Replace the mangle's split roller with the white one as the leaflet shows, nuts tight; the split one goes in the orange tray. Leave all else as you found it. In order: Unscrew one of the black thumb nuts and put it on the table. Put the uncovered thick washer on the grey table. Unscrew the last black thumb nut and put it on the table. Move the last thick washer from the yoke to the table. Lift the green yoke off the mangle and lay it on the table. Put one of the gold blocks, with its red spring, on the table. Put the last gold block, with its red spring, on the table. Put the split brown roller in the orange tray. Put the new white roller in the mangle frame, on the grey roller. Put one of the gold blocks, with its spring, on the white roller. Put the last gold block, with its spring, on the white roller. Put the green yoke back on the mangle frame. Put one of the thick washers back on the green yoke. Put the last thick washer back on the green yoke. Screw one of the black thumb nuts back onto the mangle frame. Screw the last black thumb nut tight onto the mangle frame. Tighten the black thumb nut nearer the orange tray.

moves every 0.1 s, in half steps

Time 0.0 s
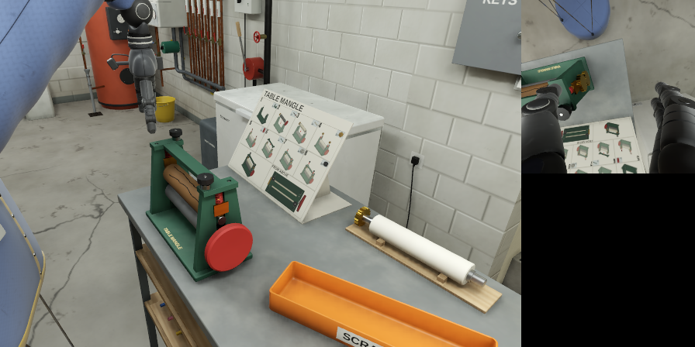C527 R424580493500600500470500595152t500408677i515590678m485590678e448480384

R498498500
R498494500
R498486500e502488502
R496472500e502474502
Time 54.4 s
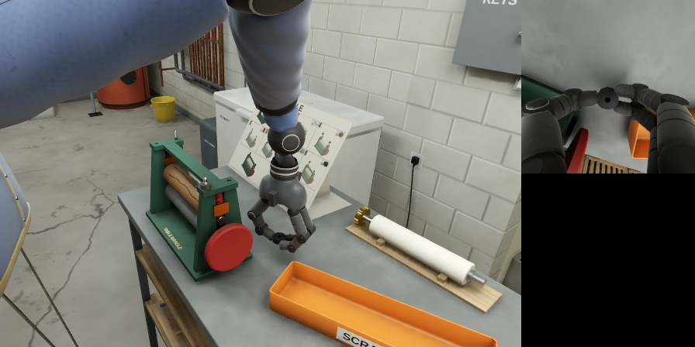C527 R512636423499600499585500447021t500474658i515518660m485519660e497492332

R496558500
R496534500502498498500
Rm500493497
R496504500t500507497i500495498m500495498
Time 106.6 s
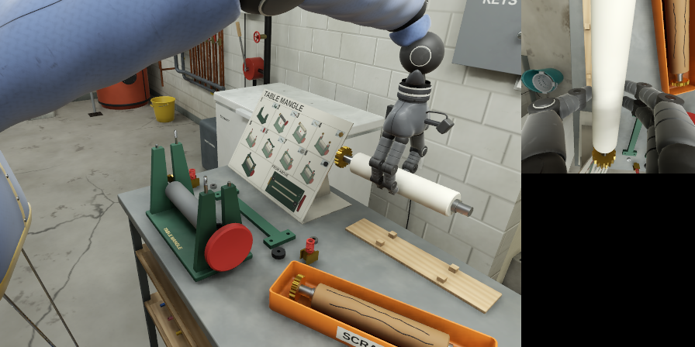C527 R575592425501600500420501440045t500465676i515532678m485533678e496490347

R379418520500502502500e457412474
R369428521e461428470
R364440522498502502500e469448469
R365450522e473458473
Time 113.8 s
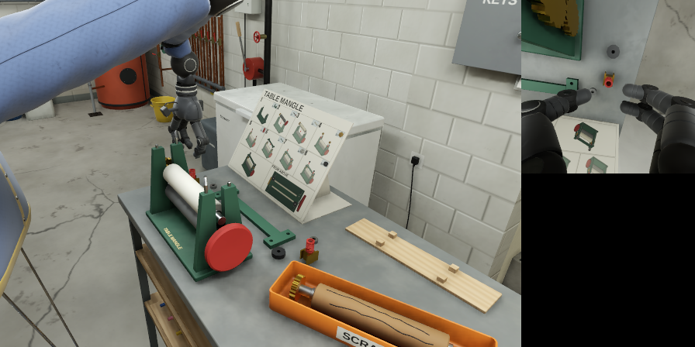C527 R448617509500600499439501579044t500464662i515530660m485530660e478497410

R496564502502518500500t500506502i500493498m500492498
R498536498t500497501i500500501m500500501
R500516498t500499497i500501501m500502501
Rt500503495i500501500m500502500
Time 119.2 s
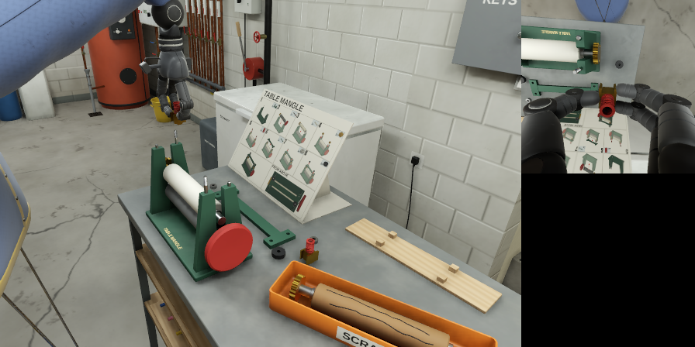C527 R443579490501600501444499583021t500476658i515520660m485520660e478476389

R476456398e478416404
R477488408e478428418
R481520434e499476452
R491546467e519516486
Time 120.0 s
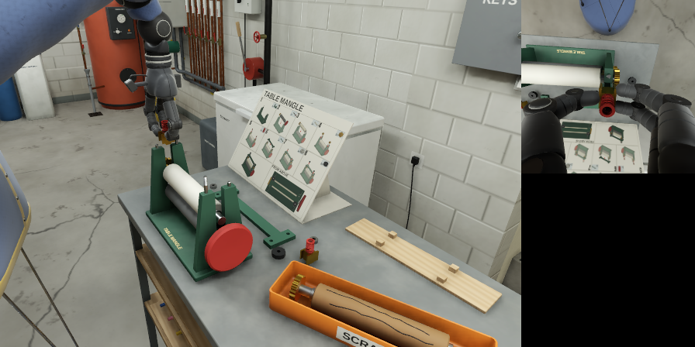C527 R440587472500600500444500583021t500476658i515520660m485520660e478468375

R496498498
hold
hold
hold
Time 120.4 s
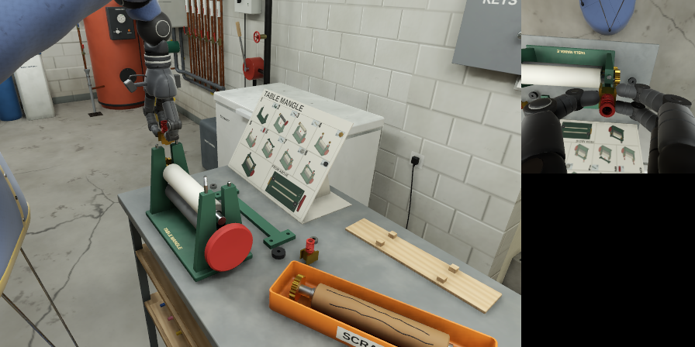C527 R440587472500600500444500583021t500476658i515520660m485520660e478469375

hold
hold
R496498502
hold
R496498502
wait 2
R496524502500498500500
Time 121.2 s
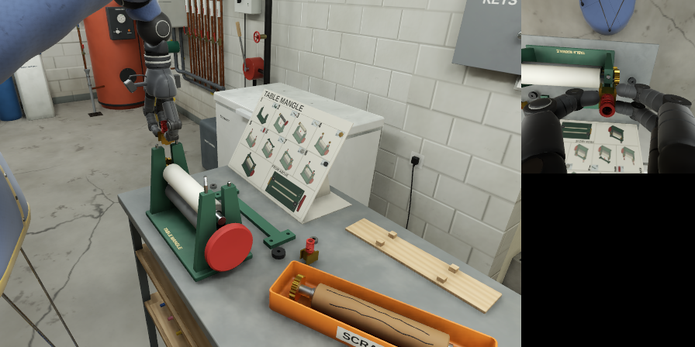C527 R439587472500600500444500583021t500476658i515520660m485520660e478469375

R496552504
R496568504e519542524
R497564506e516538522
R494548505e514530517
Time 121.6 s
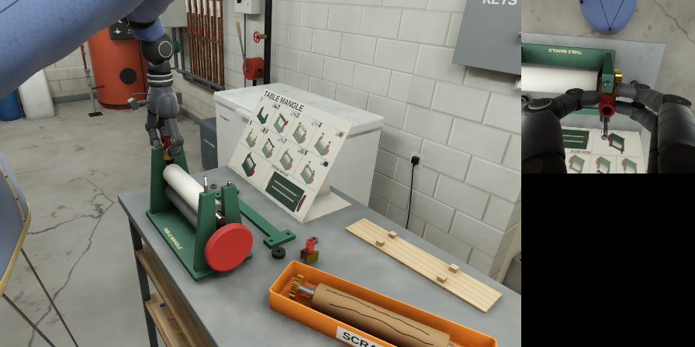C527 R439598473500600500444500583021t500476658i515520660m485520660e481476380

R494530503
R494514503
hold
hold
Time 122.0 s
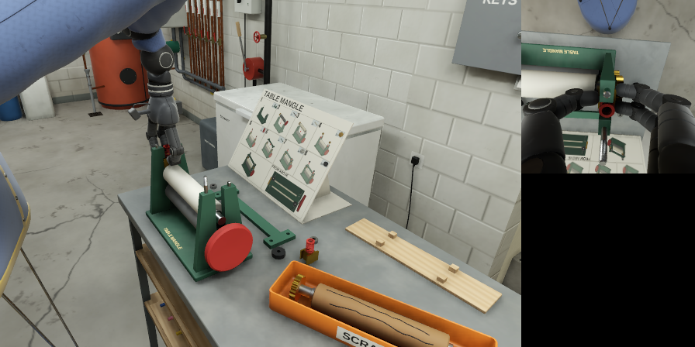C527 R439604473500600500444500583021t500476658i515520660m485520660e483478381

Rt500505497i500496498m500496498
R496498502t500502499i500498499m500499499
Rt500499500i500501500m500501500
R496492502t500498500i500502500m500502500
R496466502t500497500i500504500m500504500
R498436502500496500500t500496500i500505500m500505500
R504404498500480500500t500494500i500508500m500508500e474442464
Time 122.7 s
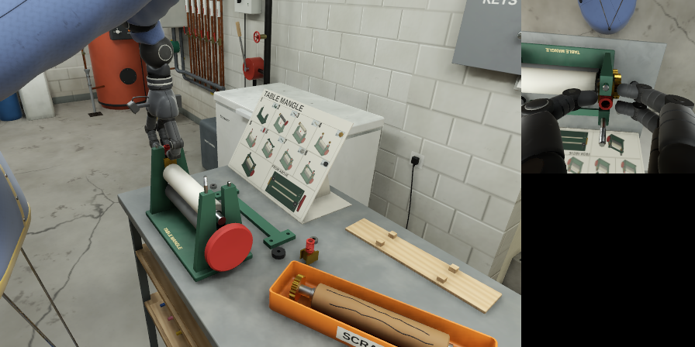C527 R439598473500600500443500582029t500472658i515523660m485523660e481475379

R513392491500462500500t500497500e467432453
R534404480500450500500e472438441
R557434466498444500500
R580466454498436500500
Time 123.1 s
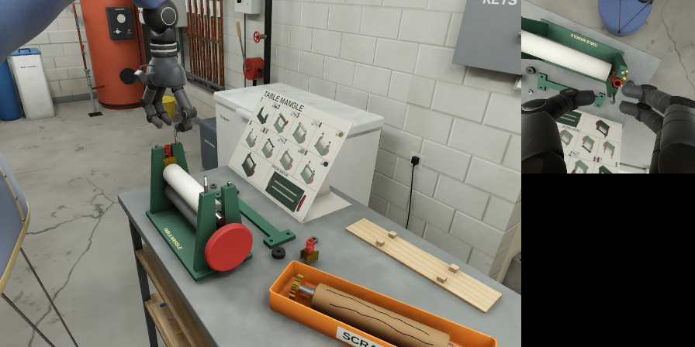C527 R446579468500600500419500559038t500469658i515529660m485529660e476462367

R593490448500430500500e497476428
R597500446500426498500e489472431
R591502445500424498500e490478439
R587504447500424498500e496488444
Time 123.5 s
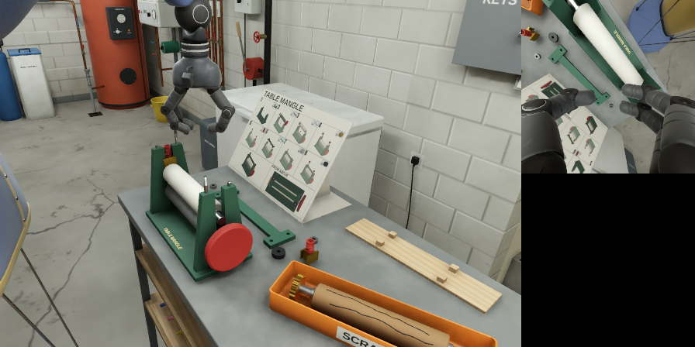C527 R466579457500600500401499510038t500469658i515530660m485529660e475457352

R591506447500422498500e499494448
R591510447500422498500e499496454
R589514447500422498500e500498460
R589516447500420498500e498498464
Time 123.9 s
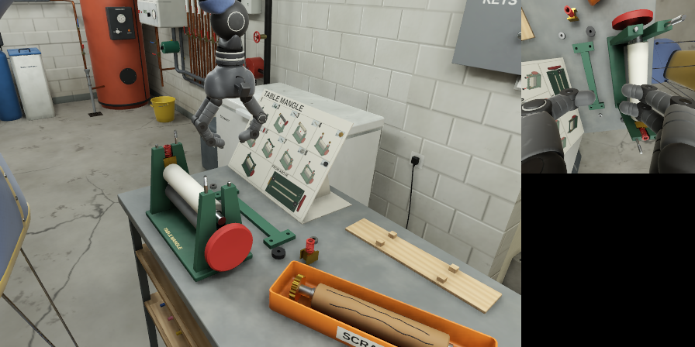C527 R486581445499600500411499455038t500469658i515530660m485529660e474456341

R587520449500420498500e499500470
R585524449500420498500e502502476
R585530449500420498500e506506481
R586540451500422498500e509510487
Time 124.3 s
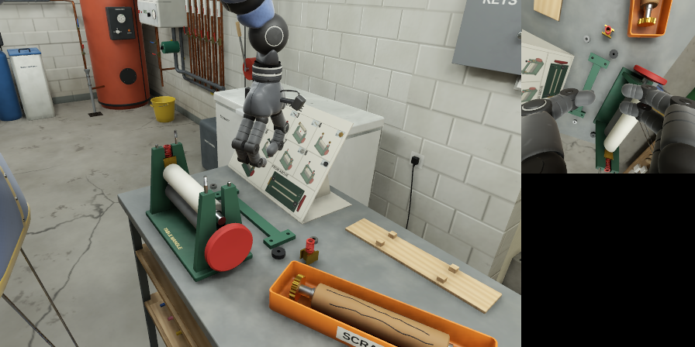C527 R502586435499600500444499417038t500469658i515530660m485529660e474456336

R584550451502420498500e513516493
R582564452502418498500e518522500
R578582454502416496500
R566598461500418496500e543556506
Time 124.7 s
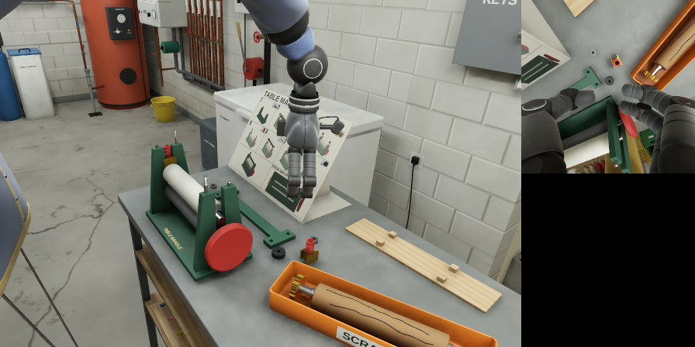C527 R522600423499600500507500400038t500469658i515530660m485529660e477460335

R548610473500422498500e569594487
R526608483500436498500e577618470
R513588491502456498500e567612465
R502558498502476498500e548588473
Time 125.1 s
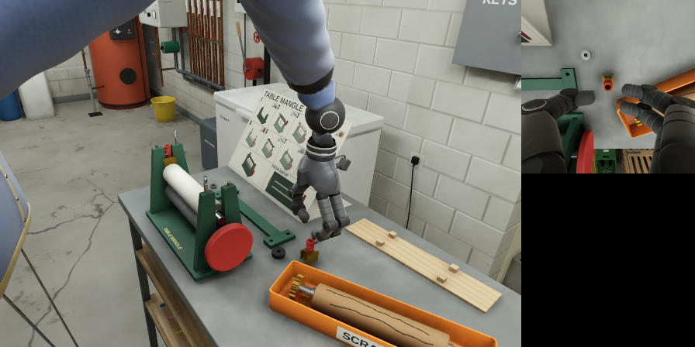C527 R530622419499600500551501414038t500469658i515530660m485529660e491480331

R496524502e528556483
R494508505e517534490
Re508518497
hold
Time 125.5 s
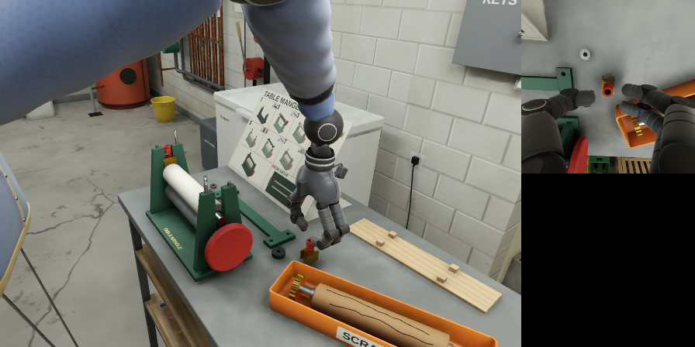C527 R530626419500600500554501416038t500469658i515530660m485529660e494487328

R498498500
hold
hold
R496520502e519544492
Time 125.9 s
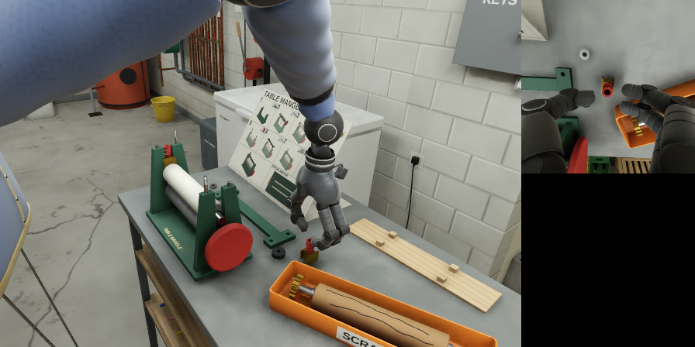C527 R530626419500600500554501416038t500469658i515530660m485529660e494487328

R496544500e534582482
R498558498e536592482
R500552500500500498500e525566493
R496536502e514540503
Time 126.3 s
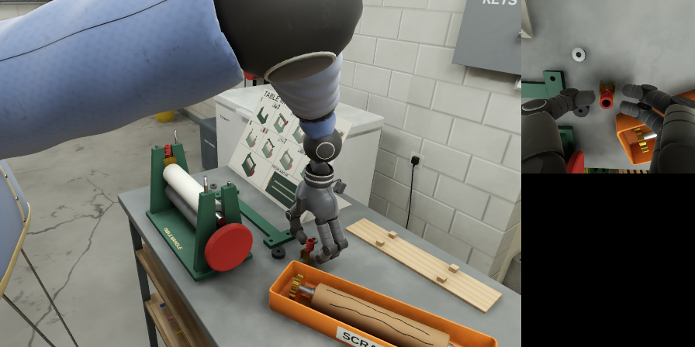C527 R530636418500600500554500416038t500469658i515530660m485529660e500502325

R494520503
hold
R498500500
hold
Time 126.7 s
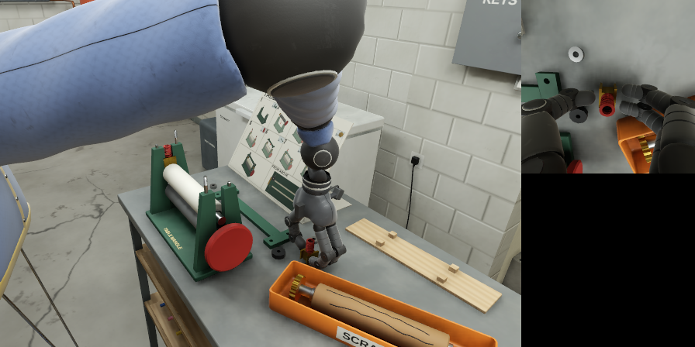C527 R530639419500600500554500416038t500469658i515530660m485529660e501504325

hold
Rt500506500i500496500m500496500
Rt500507500i500495500m500495500
Ri500495500
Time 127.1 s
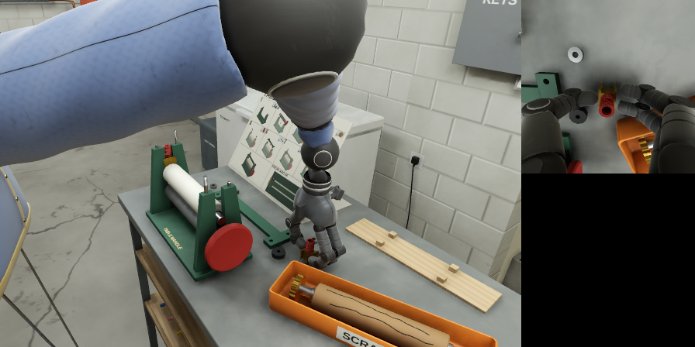C527 R530639419500600500554500416029t500474658i515526660m485526660e501504325

Ri500495500m500495500
Rt500497500i500495500m500495500
Rt500496500i500495500m500495500
Ri500495500m500495500
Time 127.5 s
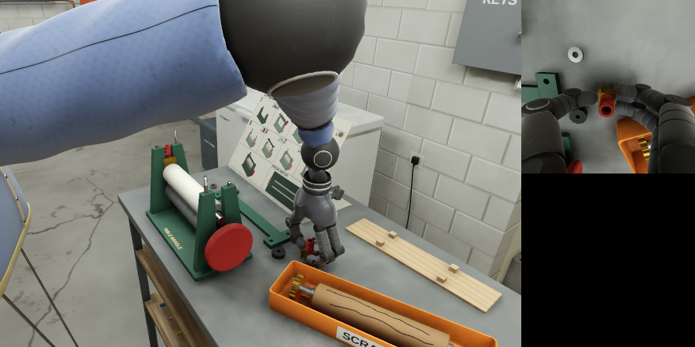C527 R530639419500600500554500416026t500472658i515521660m485521660e501504325

Ri500495500m500495500
Ri500495500m500495500
Rt500503500i500500499m500501500
Rt500506499i500499499m500499499
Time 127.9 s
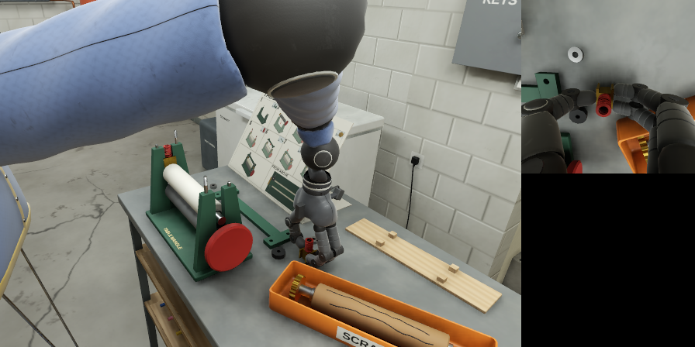C527 R530639419500600500554500416024t500472659i515518660m485518660e501504325

Rt500509497i500497498m500497498
Rt500509496i500494497m500494497
Rt500507497
Rt500508497i500493497m500493497
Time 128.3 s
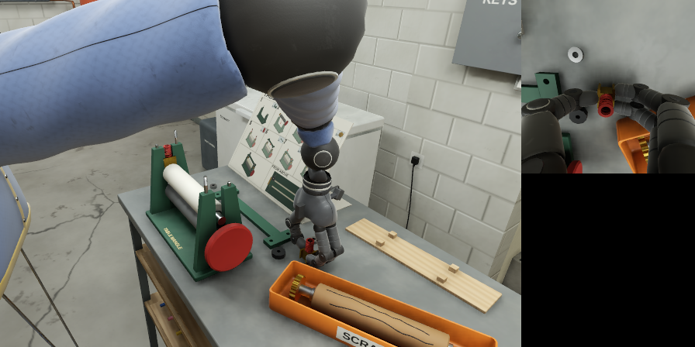C527 R530639419500600500554500416021t500475658i515518660m485518660e501504325

hold
hold
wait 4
R498482500
R498462500
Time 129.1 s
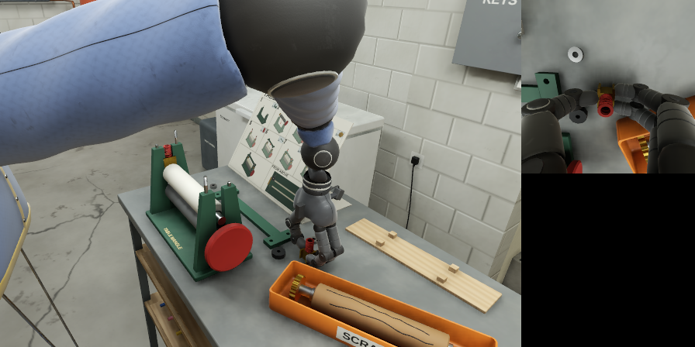C527 R530639418500600500554500416021t500475658i515518660m485518660e501504325

R496426500
R492396501
R484372502e471430487
R476360500498498500500e465422487
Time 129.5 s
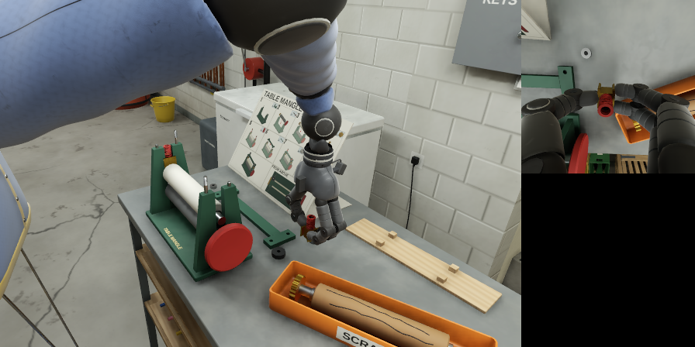C527 R529620418501600501554500416021t500475658i515518660m485518660e496493321

R462354500e460422484
R447360497e458428480
R429370497e457432476
R411382495498498502500e457438474
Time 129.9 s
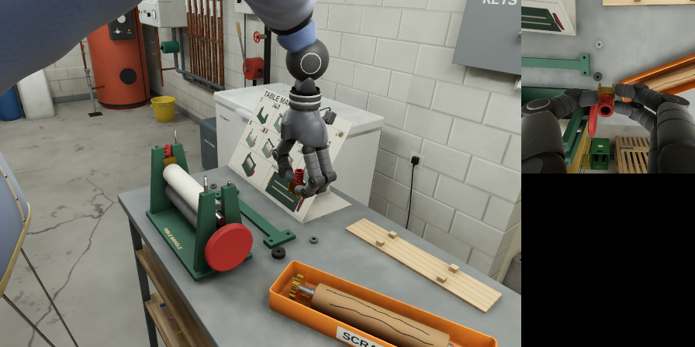C527 R519591418501600500555500416021t500475658i515518660m485518660e487476316

R389404493e459448470
R373428493e465460469
R364454492e473470473
R368476491e482480478
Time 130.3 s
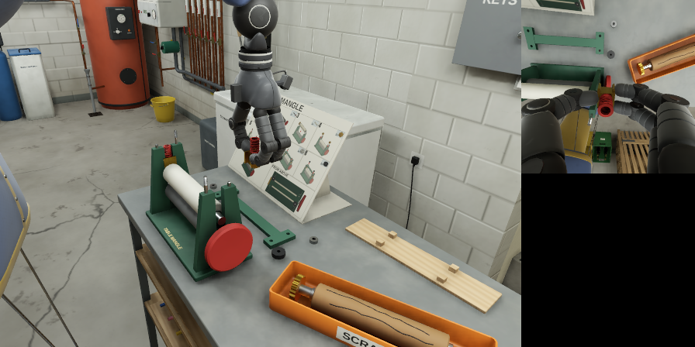C527 R498576416502600500556499417021t500475658i515518660m485518660e478466310

R395506493e497500488
R429532497e510516497
R464554500e522530504
R486558501e527534505
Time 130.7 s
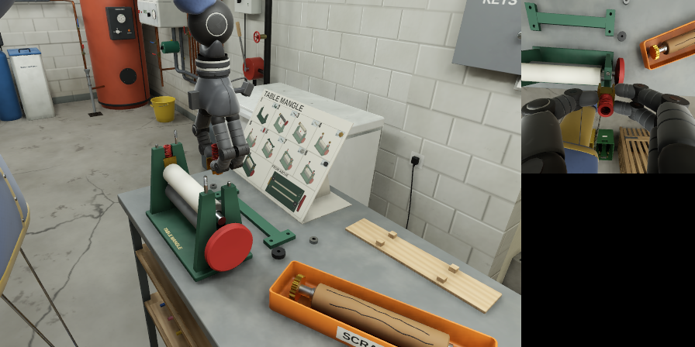C527 R479581415501600500556499417021t500475658i515518660m485518660e479467309

R496540502e520526502
R496516502
R494500501
hold
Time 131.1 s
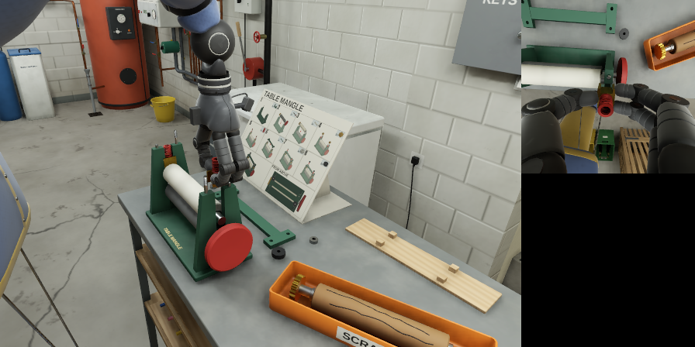C527 R478587415500600500556500417021t500475658i515518660m485518660e481470310

hold
hold
hold
hold
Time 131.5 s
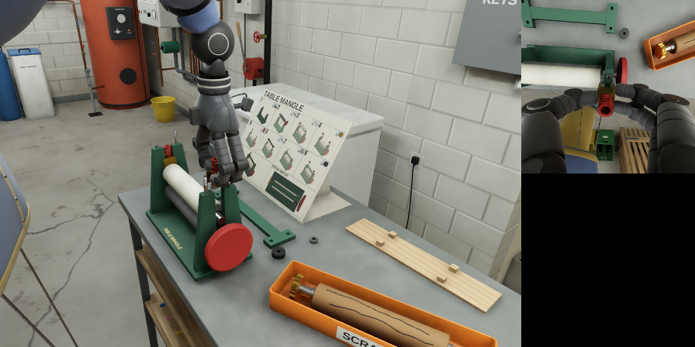C527 R478587415500600500556500417021t500475658i515518660m485518660e481470310

R498524498500498500500
R500552496
R502568496
R502564498e524538504
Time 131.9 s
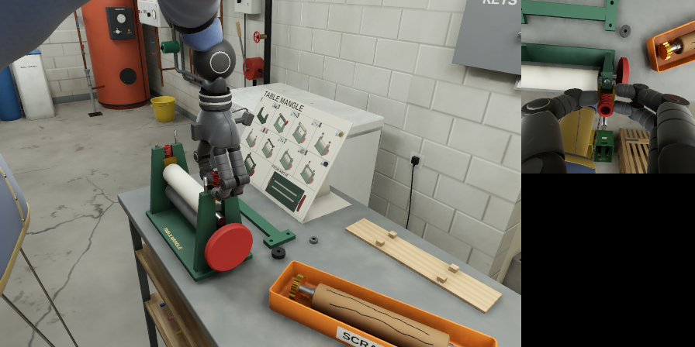C527 R479596414500600500556500417021t500475658i515518660m485518660e485476311

R498550500e519530504
R496532500e514522501
R496514498e508514495
Re503506494
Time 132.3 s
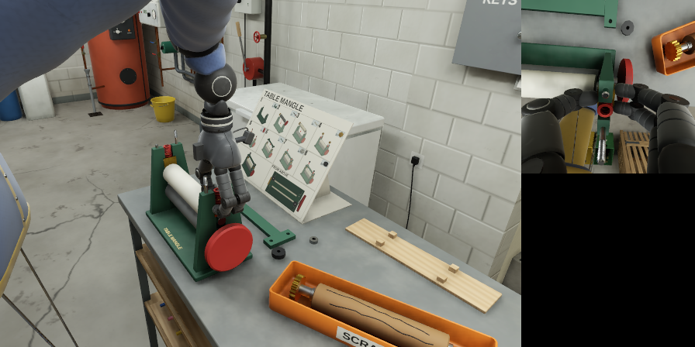C527 R479604414500600500556500417021t500475658i515518660m485518660e488480313

hold
hold
R498498500t500506498i500495499m500495498
Rt500502499i500498499m500498499
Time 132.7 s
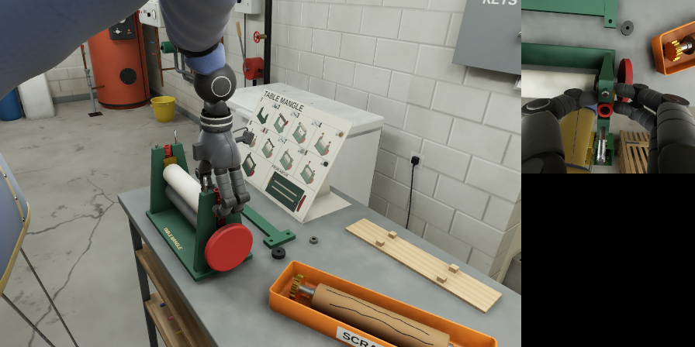C527 R479604414500600500556500417021t500474658i515518660m485518660e488480313

R498496500t500499500i500501500m500501500
R498492500t500498500i500502500m500502500
R498466502t500497500i500504500m500504500
R496436502t500496500i500505500m500505500
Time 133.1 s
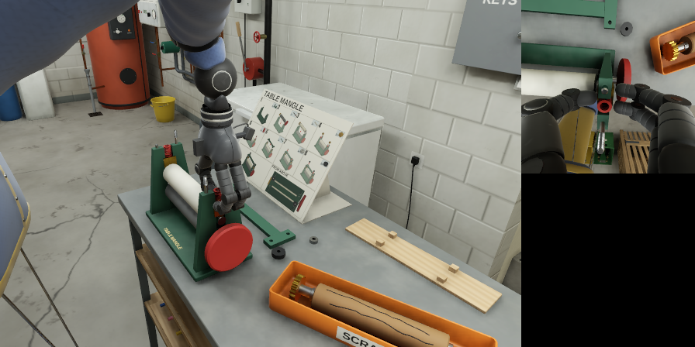C527 R479600414500600500556500417027t500471659i515521660m485521660e487479312

R499410508t500493500i500511500m500511500e468456483
R500402518t500496500e465450495
R509424545t500499500e481462526
R517460571e500480558
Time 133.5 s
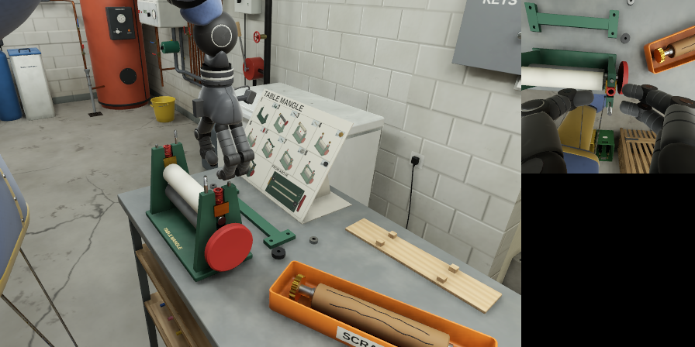C527 R480583420500600500556500417041t500467659i515530660m485530660e481469312

R528494600498508500500e515498593
R532512619500522500500e523512612
R531530628500550500500
R530544622502576498500
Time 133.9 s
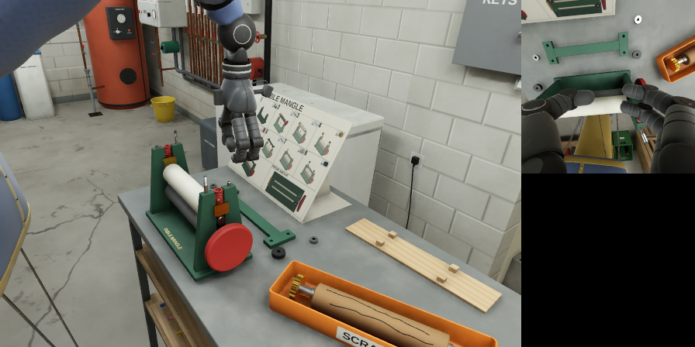C527 R488587444499600499534499406041t500467659i515531660m485531660e485471336

R527566608502594498500
R523584592502600498500e539580593
R518600575502602498500
R512612561502602496500
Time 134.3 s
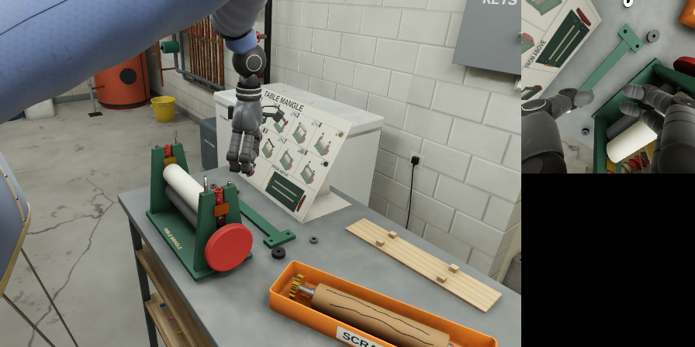C527 R493606462499600499464499407041t500467659i515531660m485531660e493486356

R508622541502596498500
R505624526502590498500e535606533
R501606512502568498500
R496578504502542498500
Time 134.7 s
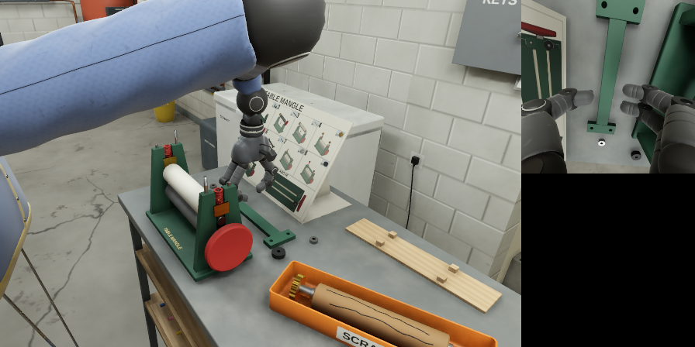C527 R494629467499600500420499440041t500467659i515531660m485531660e500506365

R496546500502520498500
R496522500
hold
hold
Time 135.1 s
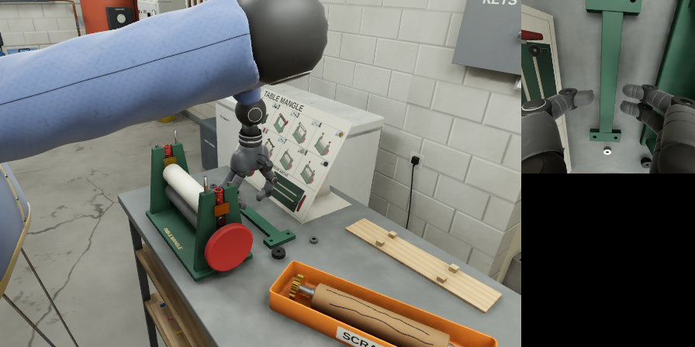C527 R494634467500600500417500445041t500467659i515531660m485531660e501511365

hold
hold
R498520500
R498540500
R498546500
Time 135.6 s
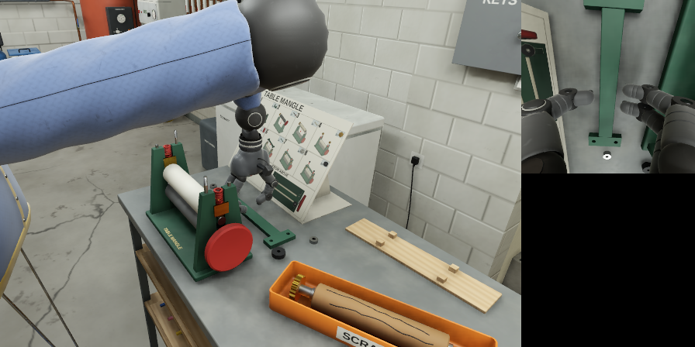C527 R494638467500600500417500445041t500467659i515531660m485531660e502514366

R500536500
R498526500
R496518500
R496508500
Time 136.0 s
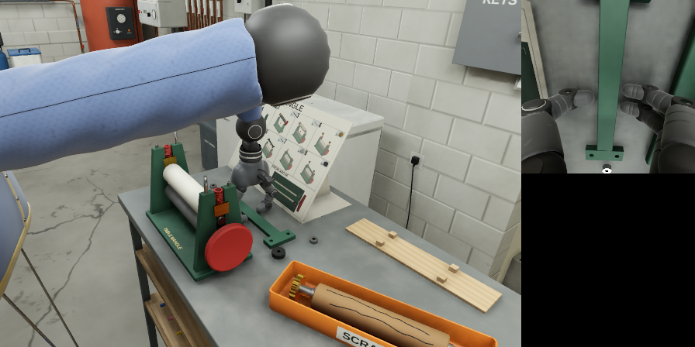C527 R494644467500600500417500444040t500467659i515531660m485531660e503519366

hold
R498504502i500501501m500501501
hold
Rt500505500i500497501m500497501
Rt500506500i500496501m500496501
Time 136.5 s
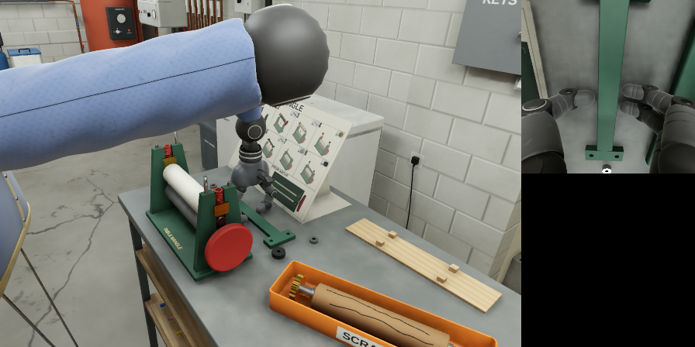C527 R494644467500600500417500444037t500470658i515530659m485530659e503519366

hold
Ri500496501m500496501
Rt500499501i500496501m500496501
Rt500497501i500496501m500496501
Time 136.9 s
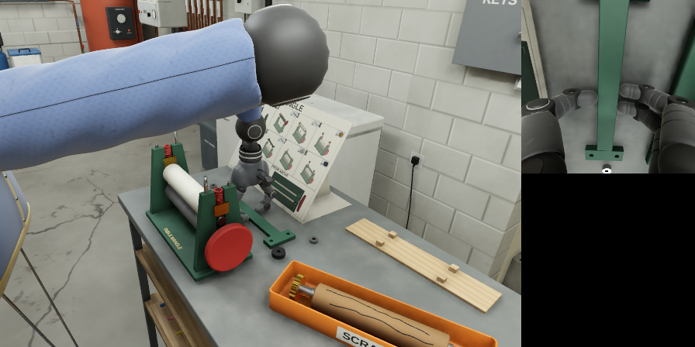C527 R494644467500600500417500444030t500473658i515526659m485526660e503519366

Ri500499501m500500501
Rt500506497i500496498m500496498
Rt500514493i500490495m500490495
Rt500520490i500485493m500485493
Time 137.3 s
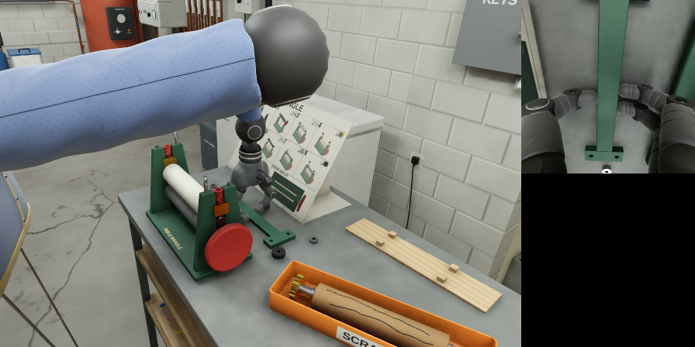C527 R494645467500600500417500444026t500475657i515524658m485524658e503519367

Rt500517492
Rt500517492i500484494m500484494
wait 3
R500492500
R500478500
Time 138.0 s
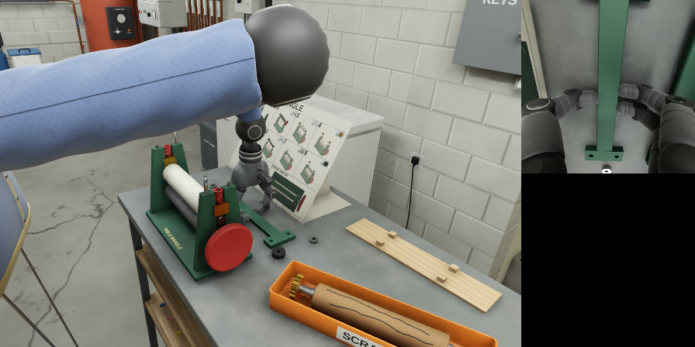C527 R494644467500600500417500444025t500475657i515523659m485523659e503519366

R498450500e494470497
R496420500e489448491
R492382499e484432485
R490362497e480424482
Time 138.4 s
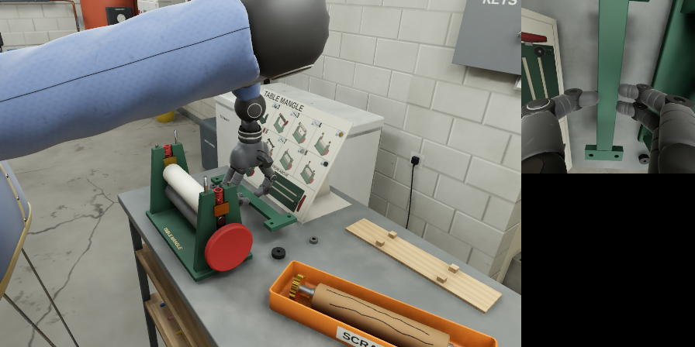C527 R494627466501600501417501445025t500475658i515523659m485523659e501509364

R485354493e476418480
R479356488e474420477
R470360483e471422473
R459362476498498500500e471424469
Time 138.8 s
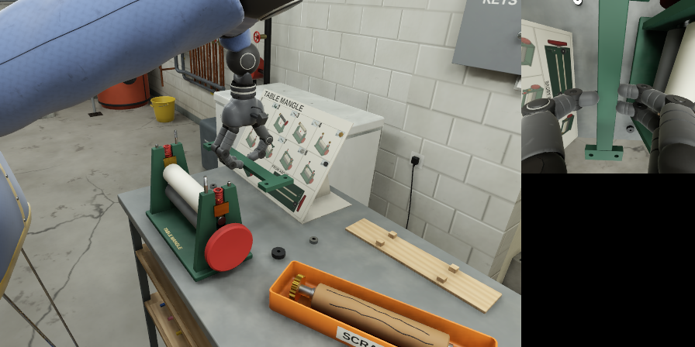C527 R489599463501600501417501445025t500475658i515523659m485523659e496492357

R444372467e470428465
R430384459e472436457
R412406445e475448450
R401430438e477454448
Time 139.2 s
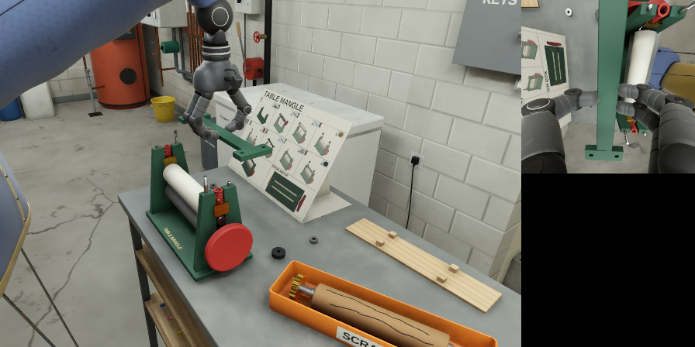C527 R474578453501600501417502444025t500475658i515523659m485523659e490478348

R405460439e465438451
R418486448e452426461
R442514466e470456479
R468532483e497498494
